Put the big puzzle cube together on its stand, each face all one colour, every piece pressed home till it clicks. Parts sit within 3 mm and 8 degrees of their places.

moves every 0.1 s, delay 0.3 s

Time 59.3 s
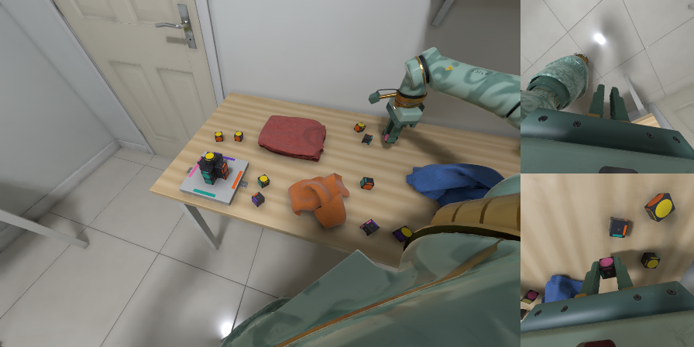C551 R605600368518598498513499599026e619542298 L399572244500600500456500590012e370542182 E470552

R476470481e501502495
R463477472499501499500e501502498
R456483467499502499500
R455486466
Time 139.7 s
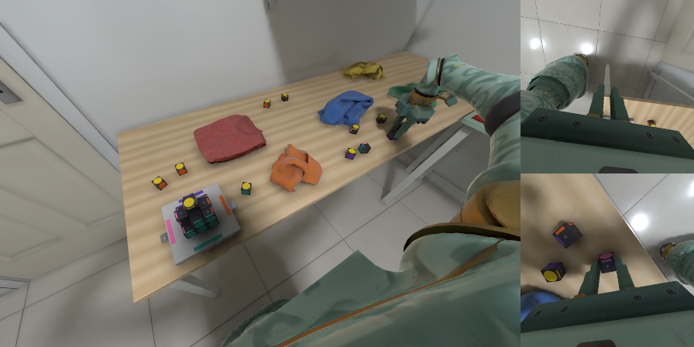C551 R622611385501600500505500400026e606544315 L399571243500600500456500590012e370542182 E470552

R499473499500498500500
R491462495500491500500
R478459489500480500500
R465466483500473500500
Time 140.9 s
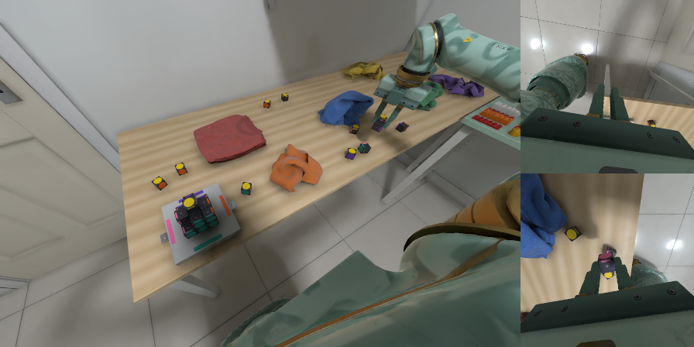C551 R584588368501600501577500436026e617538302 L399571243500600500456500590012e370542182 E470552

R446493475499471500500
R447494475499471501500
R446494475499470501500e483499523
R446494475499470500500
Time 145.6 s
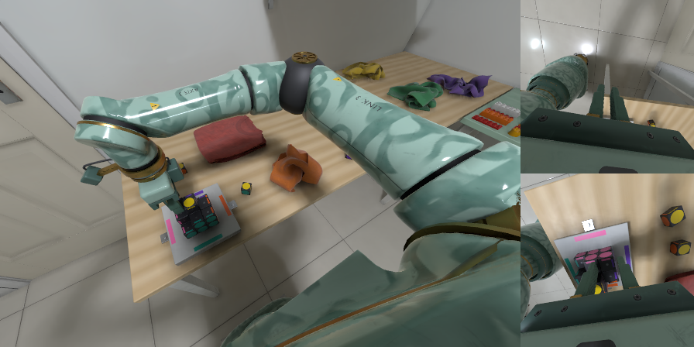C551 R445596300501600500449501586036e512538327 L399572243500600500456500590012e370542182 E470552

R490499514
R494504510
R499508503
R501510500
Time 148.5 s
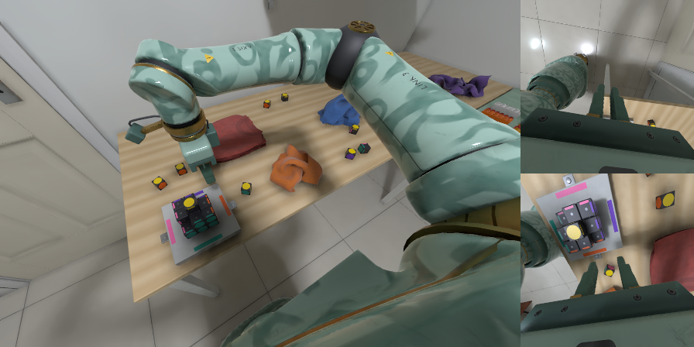C551 R469586317504600502455500589036e541530336 L399572243500600500456500590012e370542182 E470552

R556506522501504496500
R556505522501504496500
R555504521501504497500
R555505521501504497500
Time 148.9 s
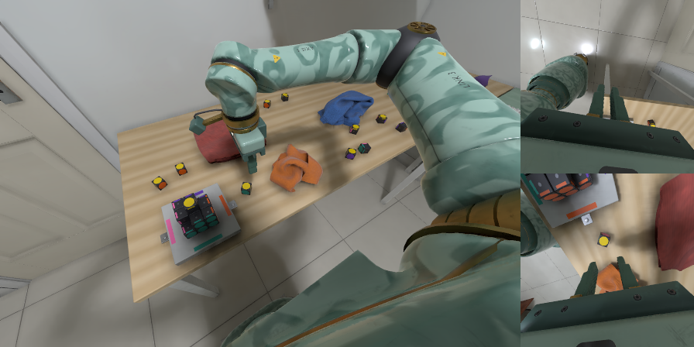C551 R494588327507600504460499592036e565531336 L399571243500600500456500590012e370542182 E470552

R555505521501504497500
R555505522501505497500
R555505522501504496500
R555505522501504496500
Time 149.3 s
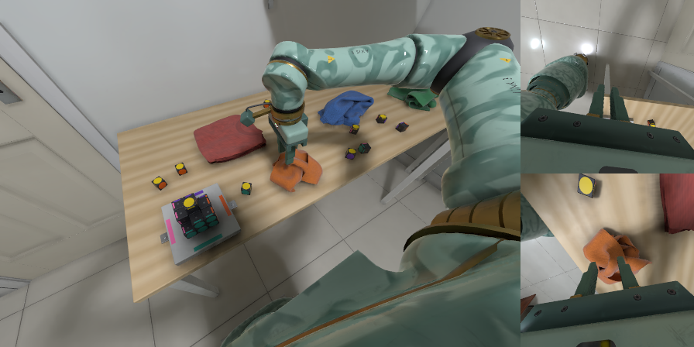C551 R518591337511599505466499594036e587532328 L399571243500600500456500590012e370542182 E470552

R555505522501504497500
R555506522501504497500
R555506522501504497500
R555506522501504496500
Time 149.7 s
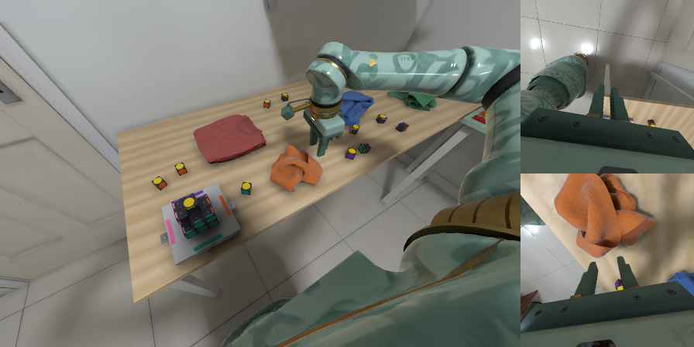C551 R542593347516599505472500596036e604535317 L399571243500600500456500590012e370542182 E470552

R556507522501504496500
R556507522500504497500
R554508522500504497500
R540510516501503497500
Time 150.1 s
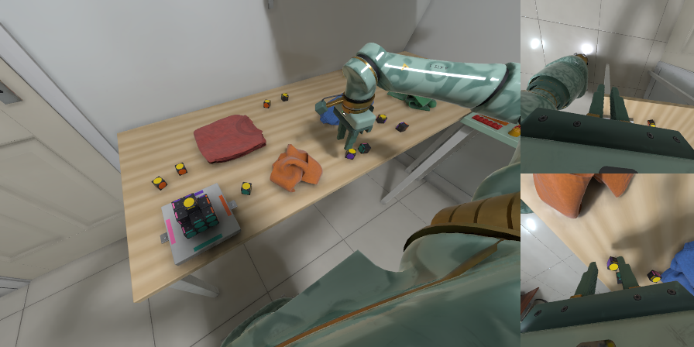C551 R566596357520598505478500598036e613539307 L399571243500600500456500590012e370542182 E470552

R525512510501502498500
R512507505
R504502501
hold
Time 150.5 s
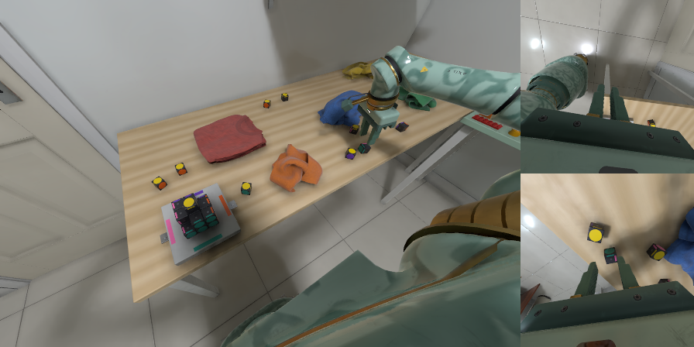C551 R585600366523597504483500599036e615540304 L399571243500600500456500590012e370542182 E470552

hold
hold
hold
hold
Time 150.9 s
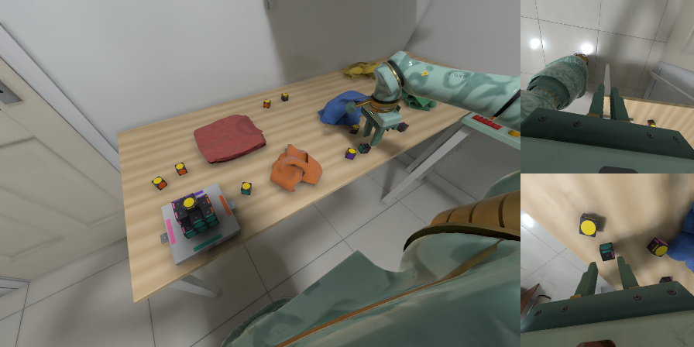C551 R587602366524597504483500599036e615540303 L399571243500600500456500590012e370542182 E470552

R500499501
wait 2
R500499499
hold
R500501500
R502508500500501499500
R504515501
R503517500
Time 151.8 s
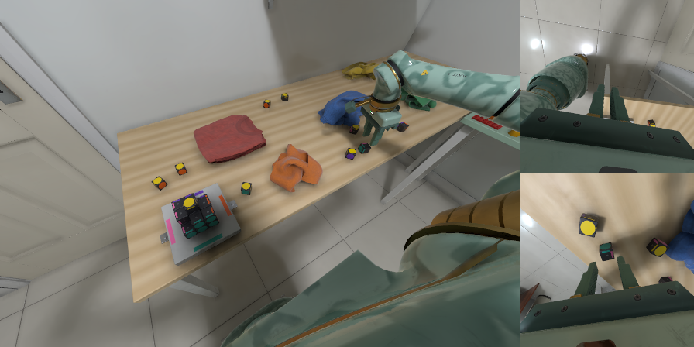C551 R587601367524597504483500599036e615540304 L399571243500600500456500590012e370542182 E470552

R501515499
R500509500
R500504500
hold
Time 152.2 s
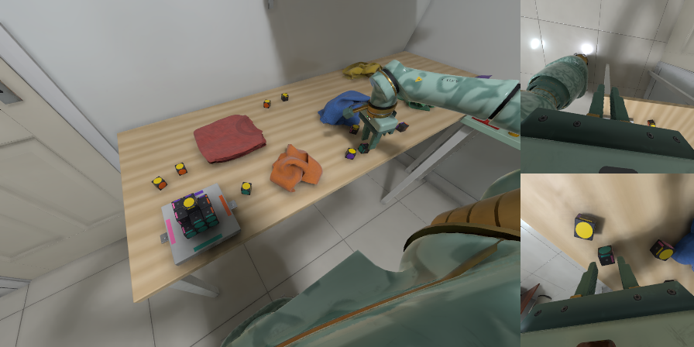C551 R588608367525597504484500599036e615541305 L399571243500600500456500590012e370542182 E470552

R500500499
hold
hold
R500499500500500500464
hold
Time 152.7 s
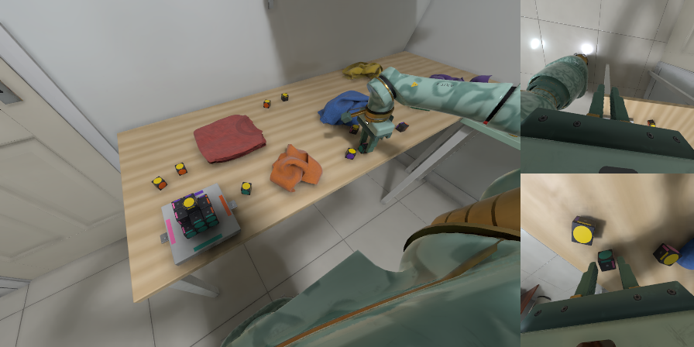C551 R588610367525597504484500599036e615541305 L399571243500600500456500590012e370542182 E470552

hold
hold
R499497499
R497483498500498500500
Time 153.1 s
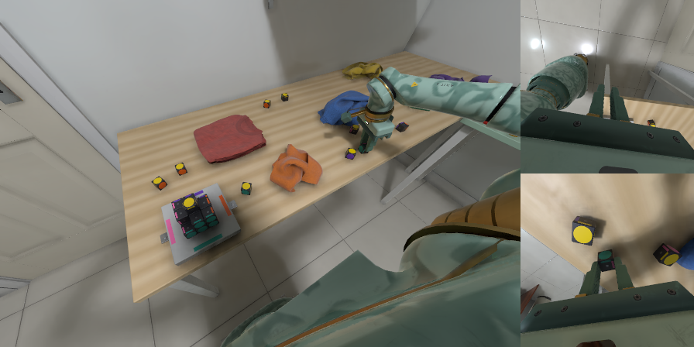C551 R588610367525597504484500599026e615541305 L399571243500600500456500590012e370542182 E470552

R492468495500496500500
R477466486500490500500
R462472477500484500500
R454480473499481500500
R451485472499480500500
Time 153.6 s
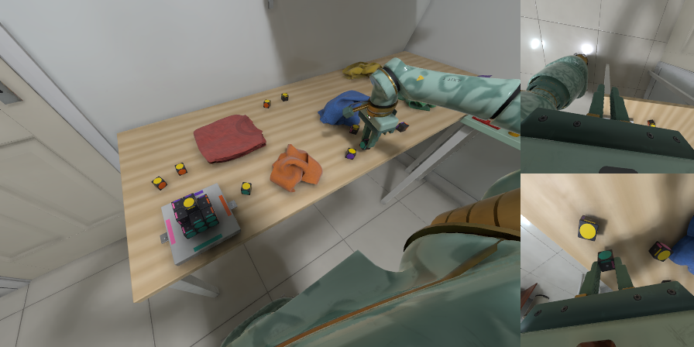C551 R583599364524597506476499597026e616540303 L399571243500600500456500590012e370542182 E470552

R449487471499480500500
R449488470499479500500e486492519
R449490470499479500500e482487522 Le500499499
R449492470500480500500
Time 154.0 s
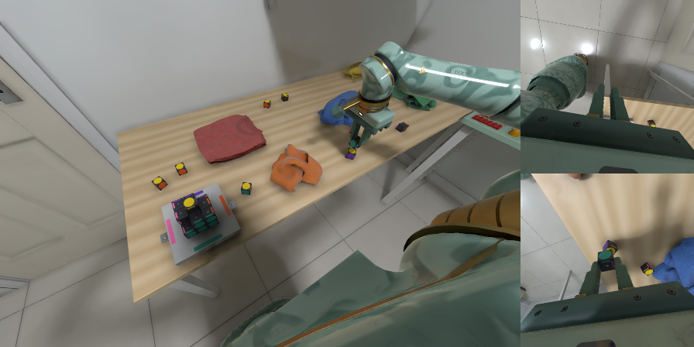C551 R565592353522597512452500588026e613539307 L399571243500600500456500590012e370542182 E470552

R449493471500480500500
R448495470499480501500
R448495469499480501500
R448495470499479500500
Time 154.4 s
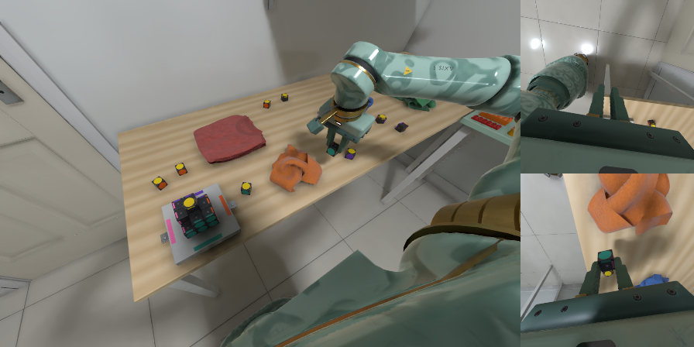C551 R542588340518596519427500569026e603533318 L399572244500600500456500590012e370542182 E470552

R448496470499479500500
R448496470499480501500
R448495470499480501500
R447495469499480501500
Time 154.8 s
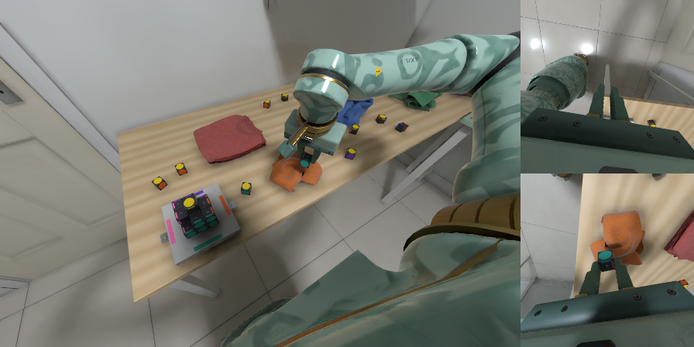C551 R519585327512597523410501543026e581528330 L399572244500600500456500590012e370542182 E470552

R447496469499480500500
R446496470499479500500
R447495469499479501500
R447495469499479501500
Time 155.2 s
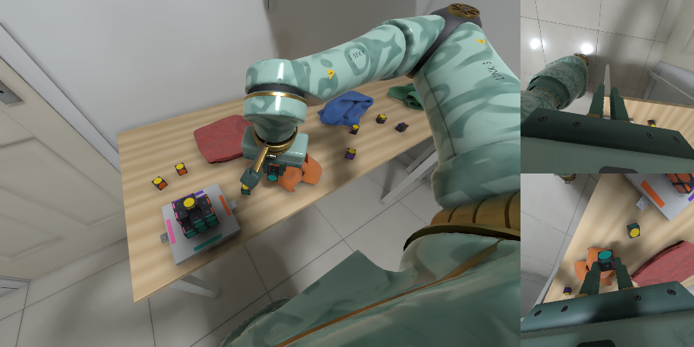C551 R497583313504597525401501514026e554524336 L399572244500600500456500590012e370542182 E470552

R447495469500480501500
R447497469500480501500
R448503469499479501500
R452510471499480501500
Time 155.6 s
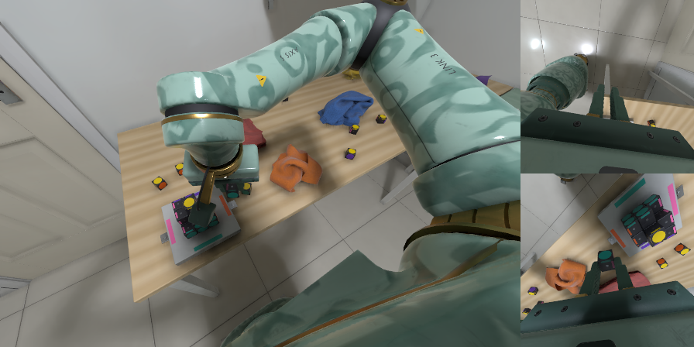C551 R474581300497597525401501483026e528521332 L399572244500600500456500590012e370542182 E470552

R469518481500484501500e472515489
R486522491500489501500
R496515497499494501500
R500505499
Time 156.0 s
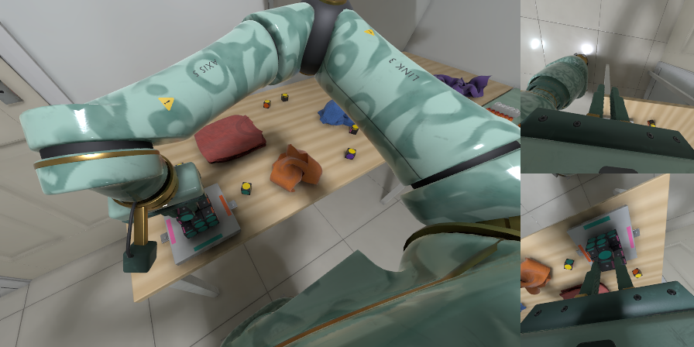C551 R453584287490597523411501455026e511523325 L399572244500600500456500590012e370542182 E470552

R500500499500500500500
R500500500
hold
hold
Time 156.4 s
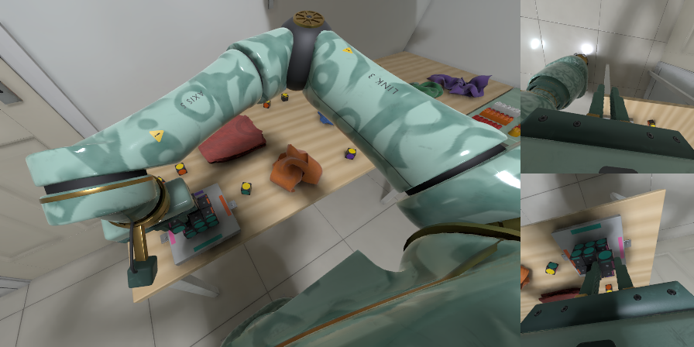C551 R451589286487597521414500448026e510526325 L399572243500600500456500590012e370542182 E470552

hold
R502505502
R502511505500501500500
R502512505
R502511504
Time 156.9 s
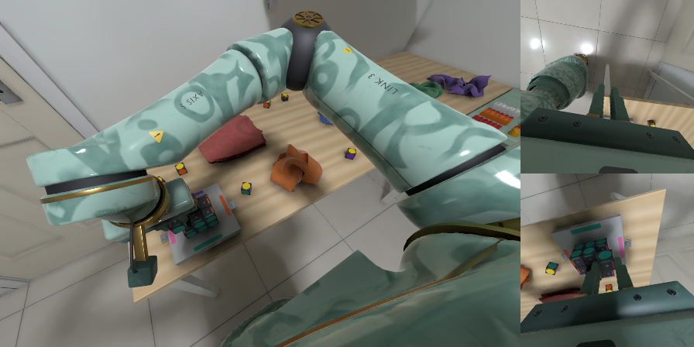C551 R451589286488597521414500449026e511526325 L399572243500600500456500590012e370542182 E470552

R501508502
R501506501
hold
R501501500
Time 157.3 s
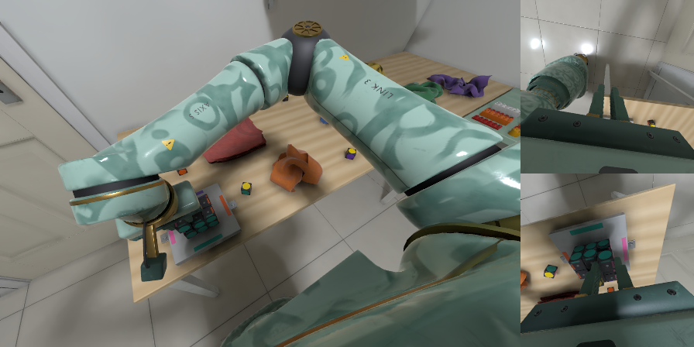C551 R452595288488597521414500449026e511529326 L399572243500600500456500590012e370542182 E470552

hold
hold
R500499500500500500510
hold
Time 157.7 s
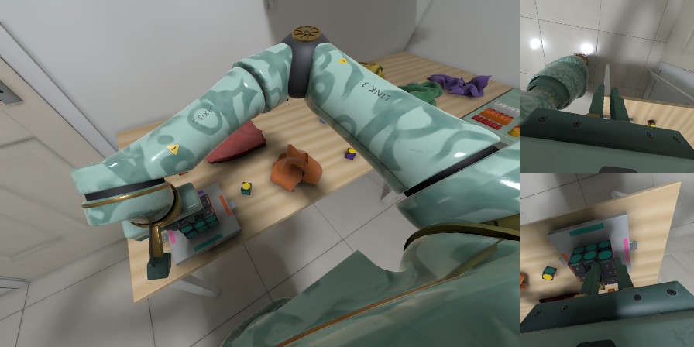C551 R452596289488597521414500449026e512530326 L399572243500600500456500590012e370542182 E470552

hold
hold
R500499499
R499497498
R497495497498500499500
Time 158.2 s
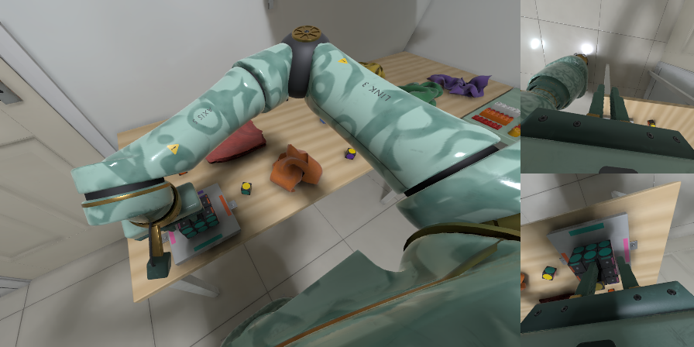C551 R452596289488597521414500449036e512530326 L399572243500600500456500590012e370542182 E470552

R491496493488500493500
R486498490479499489500
R489501492485499492500
R497504497
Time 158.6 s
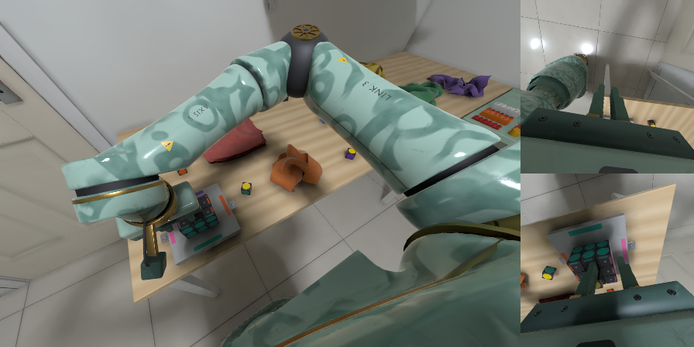C551 R450595287493599514414501449036e510531326 L399571244500600500456500590012e370542182 E470552

R501506499
R501508501
R500511501
R500515501
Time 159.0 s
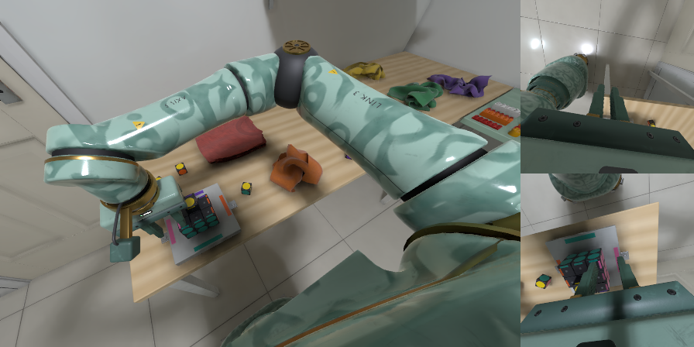C551 R447596285500600500414500449036e508534325 L399572244500600500456500590012e370542182 E470552

R500516501499500500500
R500518501
hold
R500515501
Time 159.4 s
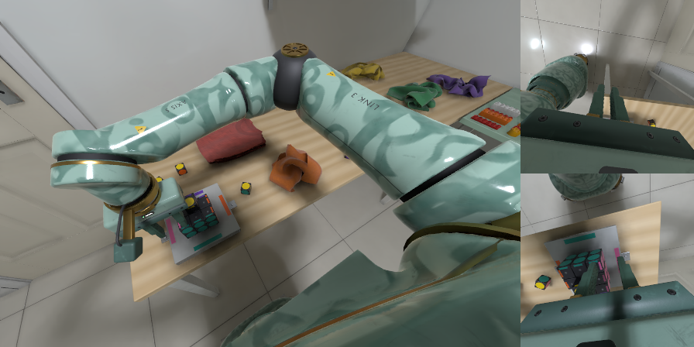C551 R447597286501600501414501449036e507534325 L399572244500600500456500590012e370542183 E470552

R500503501
R500487500e505498503
R500469500
R501461499500500502500
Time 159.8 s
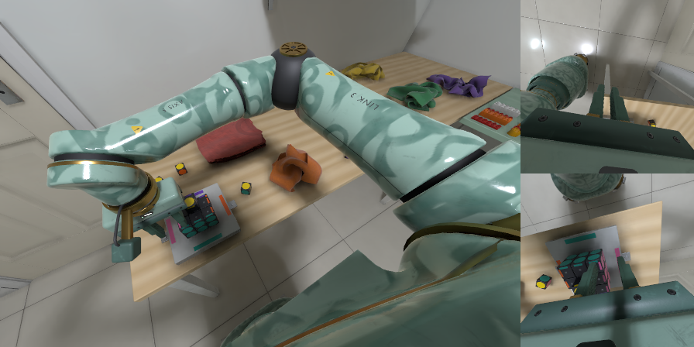C551 R447597285502600501414502449036e507534324 L399572244500600500456500590012e370542182 E470552

R500473499
R500489499
hold
hold
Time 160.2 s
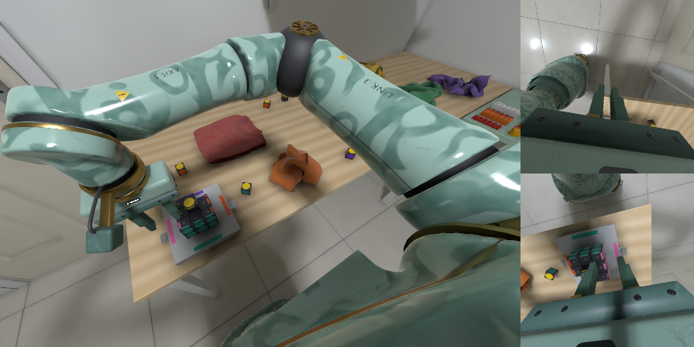C551 R447584285500600500414500449036e509527325 L399571244500600500456500590012e370542182 E470552

R500500500
hold
R502500501500501500500
R514501509500507500500
R528503520500514500500
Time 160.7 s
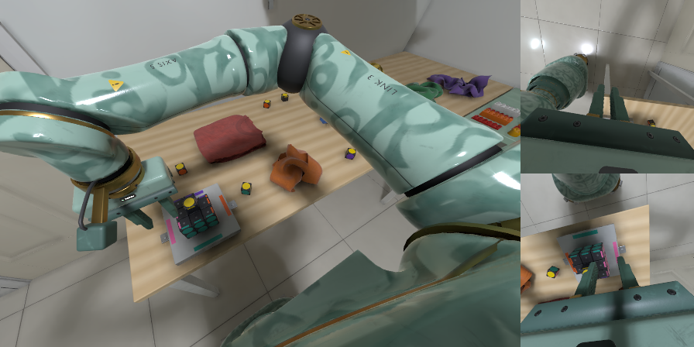C551 R447583285500600500414500449036e509526324 L399572243500600500456500590012e370542182 E470552

R538504529500519500500
R543504532500522500500e548509520
R546505533500524500500e554511518
R546505533500524500500
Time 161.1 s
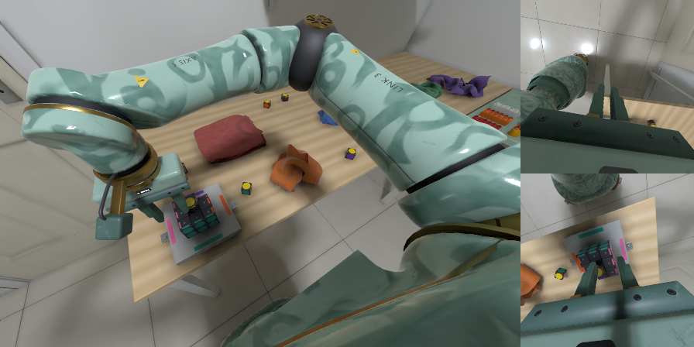C551 R455584291500600500408500462036e521528331 L399572243500600500456500590012e370542182 E470552

R546504533500523499500
R546505533500523499500
R545505533500524499500
R546505534500524499500
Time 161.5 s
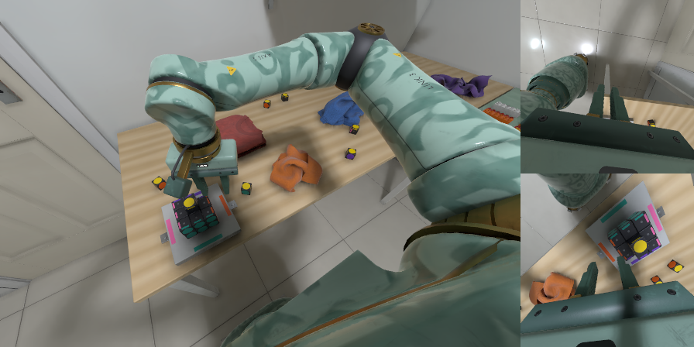C551 R475586307499600500400499497036e546532337 L399571243500600500456500590012e370542182 E470552

R546504534501523500500
R545504533501523500500
R545504533500524499500
R545504534500524499500
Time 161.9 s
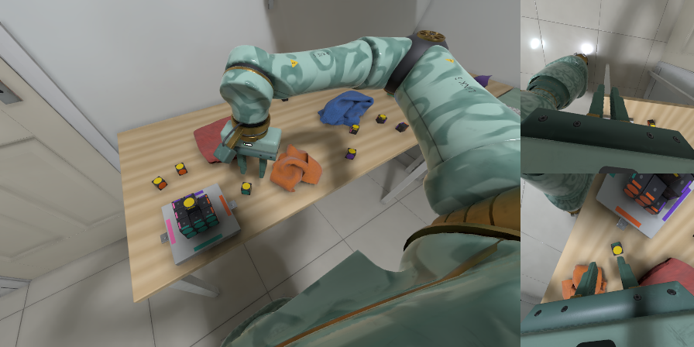C551 R495589322499600500406500533036e571534335 L399571243500600500456500590012e370542182 E470552

R546505534500524499500
R545505534500523499500
R545504534501523500500
R545504534501524500500
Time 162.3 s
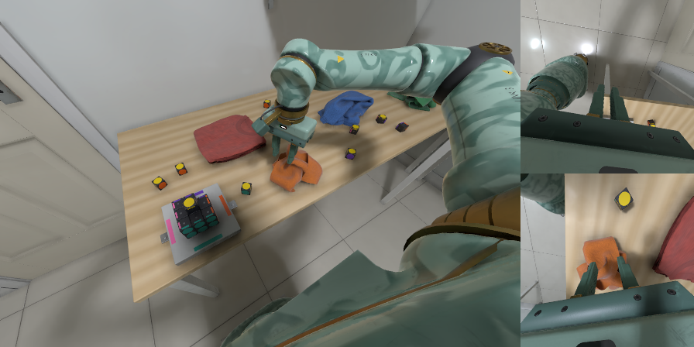C551 R515591337499600500424500564036e590536327 L399572243500600500456500590012e370542182 E470552

R545504534500524499500
R545504535500523499500
R545504535501523500500
R545504534501523500500
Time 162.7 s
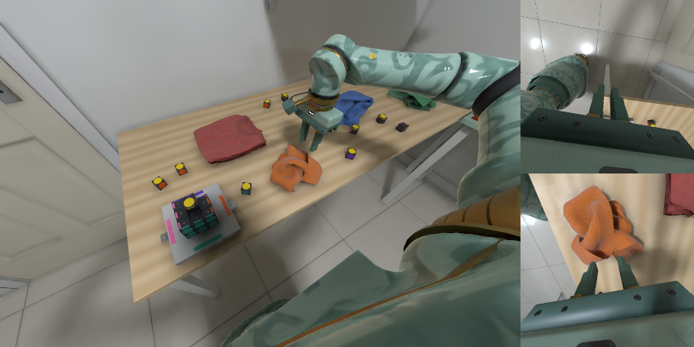C551 R534593353499600500451500587036e601538319 L399571243500600500456500590012e370542182 E470552

R545505534500524499500
R545505535500524499500
R545504535501523500500
R545504535501523500500
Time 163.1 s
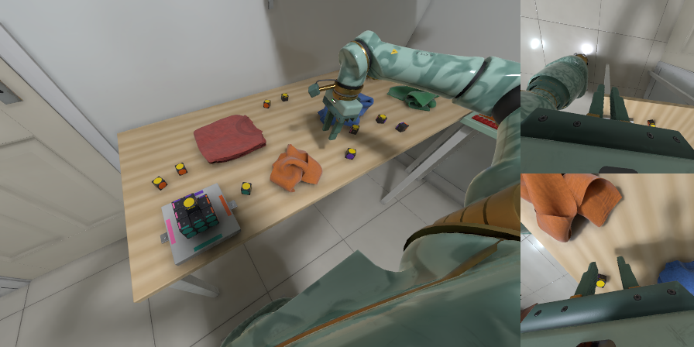C551 R555595368500600500485500599036e606539315 L399571243500600500456500590012e370542182 E470552

R544505535501523499500
R543506534501523499500
R532509525501518500500
R519511515501512500500
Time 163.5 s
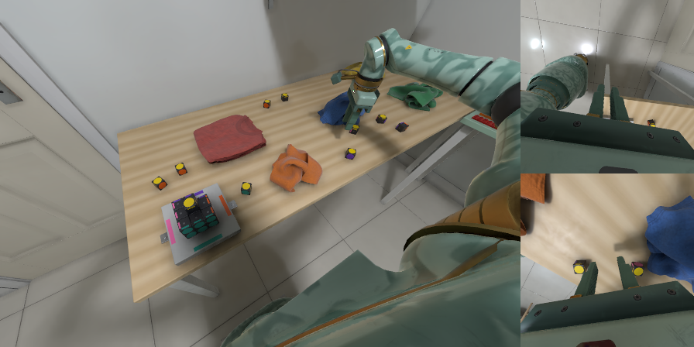C551 R577598386500600500526500597036e603540317 L399571243500600500456500590012e370542182 E470552

R508507508501506499500
hold
hold
R500499500500500500500
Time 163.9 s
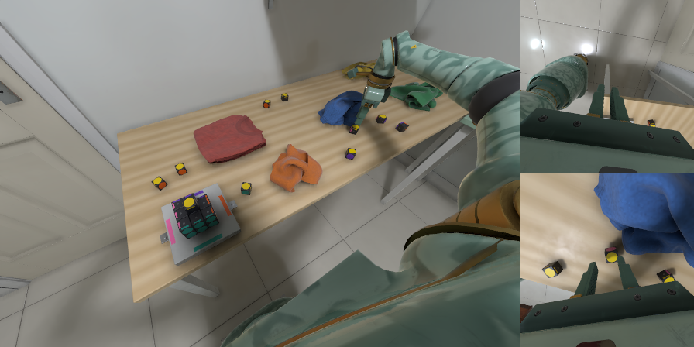C551 R587602393500600500544500590036e599541321 L399571243500600500456500590012e370542182 E470552

hold
hold
hold
R501510500
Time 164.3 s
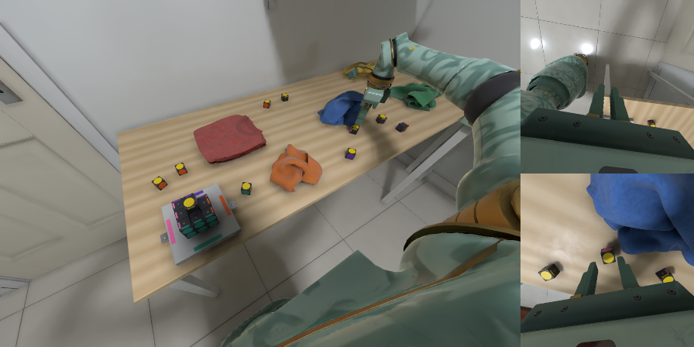C551 R587602394500600500545500589036e598541321 L399571243500600500456500590012e370542182 E470552

R502520501
R502521501
R501517500
R500510499
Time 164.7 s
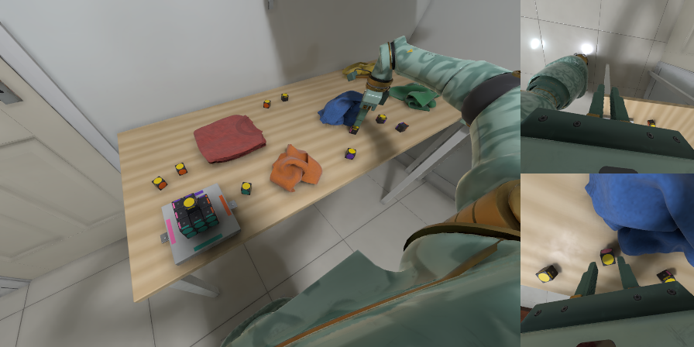C551 R587606394500600500545500589036e598543322 L399572243500600500456500590012e370542182 E470552

R500505499
hold
hold
hold
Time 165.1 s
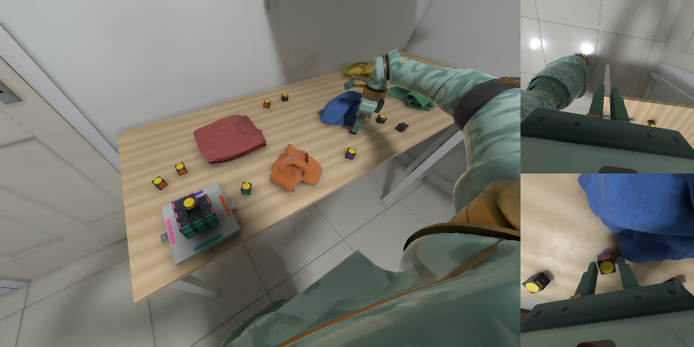C551 R587612394500600500545500589036e597545322 L399572243500600500456500590012e370542182 E470552

R500499500500500500464
hold
hold
hold
R499491498
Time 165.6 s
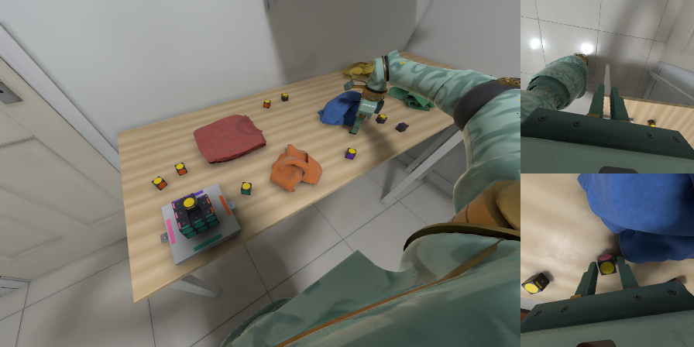C551 R587612394500600500545500589026e597545322 L399572243500600500456500590012e370542182 E470552

R496475496500499500500
R485467489500497500500
R470471478500493500500
R459479470500491500500
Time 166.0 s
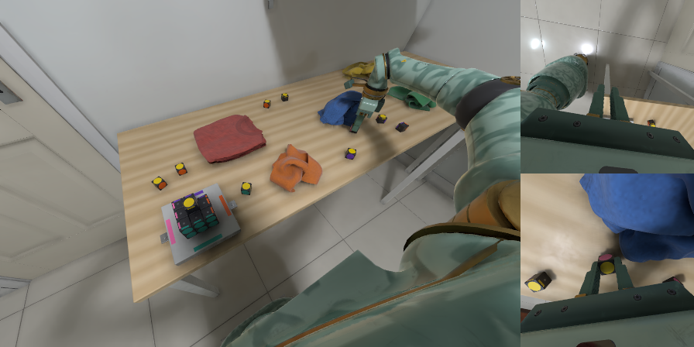C551 R586607393500600500544500590026e599543321 L399571243500600500456500590012e370542182 E470552

R454485466499491500500e510493491
R452489466499490500500
R452491466499490501500
R453491466499491501500
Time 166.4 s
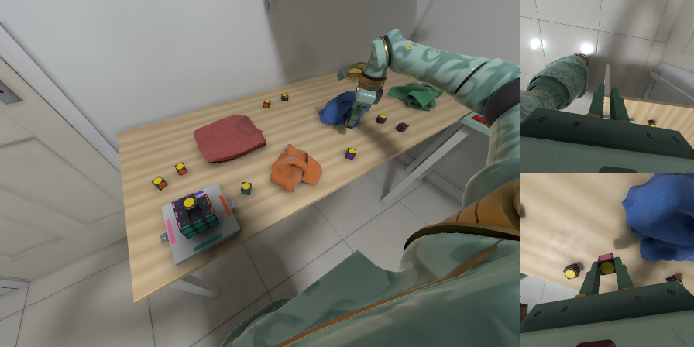C551 R570597382501600501533499594026e604539316 L399572243500600500456500590012e370542182 E470552

R453490466499491500500
R452491466499490500500
R452492466499490501500
R452493466499490501500
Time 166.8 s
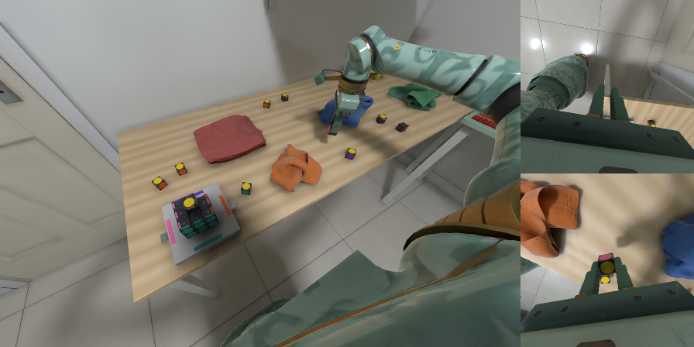C551 R549593367501600501519499598026e604539317 L399572244500600500456500590012e370542182 E470552

R452493466500490500500e478495517
R452494467500491500500
R451494466499490501500
R452495466499490501500
